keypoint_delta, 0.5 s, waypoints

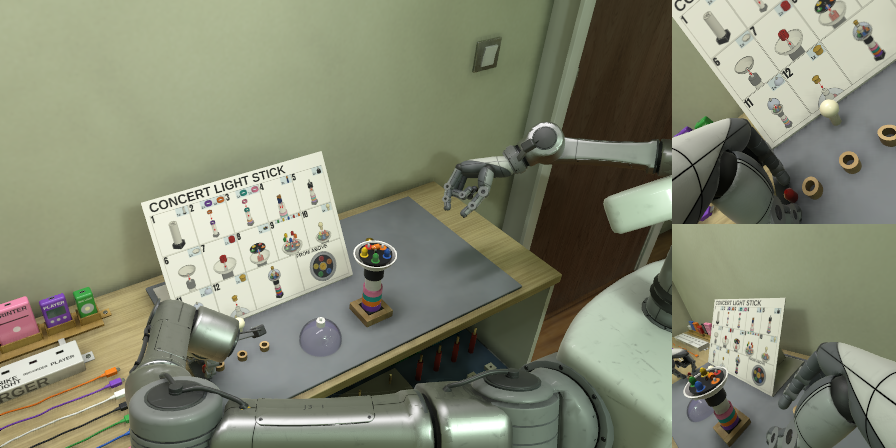R 285 772 1124, -42 71 -56, -80 0 60, 11, tips 15 31 134, 16 71 135, 7 47 80, -11 43 71. L -233 960 831, -3 100 4, 54 5 -84, 12, tips 15 -30 134, 17 -71 136, 7 -47 80, -11 -43 71. Base. Camera 986, 2 59 81, 100 -3 0

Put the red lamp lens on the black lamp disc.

R500500500496500502503500497t500500500i500500500m499500500r500500500 L500500500493499510507500489t502492500i501509500m500500500r500500499 B500500500
